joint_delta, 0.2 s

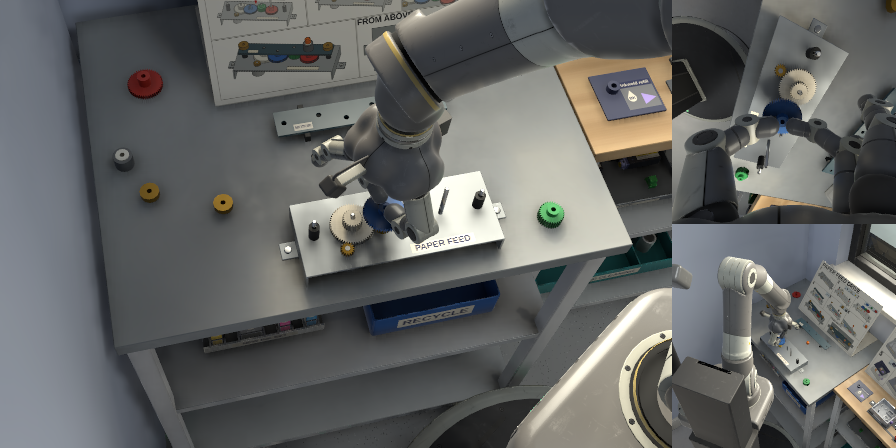R joints -19 16 -20 132 1 35 -7, 457 -1 84, 4 -1 -100, 98 -20 4, 7, tips 0 -18 158, 30 100 173, 0 12 160, -30 105 171. Torso joints 682. Base. Camera 144 446 1004, 32 -37 -87, -71 -70 4

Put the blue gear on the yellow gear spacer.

R499503500498499501501493t500504498i500500500m500494497r500495502 B500500500
